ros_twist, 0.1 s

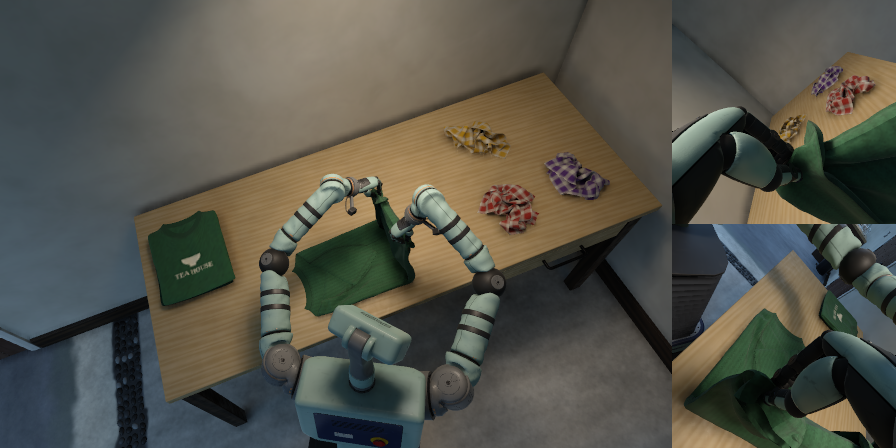R 542 -71 1063, 7 -12 -99, -35 92 -14, 0, tips 12 28 105, 17 39 104, 6 40 105. L 710 27 1064, 18 -29 -94, -63 70 -34, 2, tips 10 -29 105, 18 -42 105, 4 -44 107. Base. Camera -174 -90 2394, 49 15 -86, 15 -98 -9

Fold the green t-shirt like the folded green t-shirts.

right_twist: {linear: {x: -0.072, y: 0.105, z: -0.096}, angular: {x: -0.17, y: -0.07, z: 0.00}}
right_gripper: {position: 0.000}
right_thumb: {thumb_x: 0.000, thumb_y: 0.000, thumb_z: 0.000}
right_index: {index_x: 0.000, index_y: 0.000, index_z: 0.000}
right_middle: {middle_x: 0.000, middle_y: 0.000, middle_z: 0.000}
left_twist: {linear: {x: -0.069, y: 0.107, z: -0.097}, angular: {x: -0.16, y: -0.07, z: 0.00}}
left_gripper: {position: 0.000}
left_thumb: {thumb_x: 0.000, thumb_y: 0.000, thumb_z: 0.000}
left_index: {index_x: 0.000, index_y: 0.000, index_z: 0.000}
left_middle: {middle_x: 0.000, middle_y: 0.000, middle_z: 0.000}
cmd_vel: {linear: {x: 0.000, y: 0.000}, angular: {z: 0.00}}
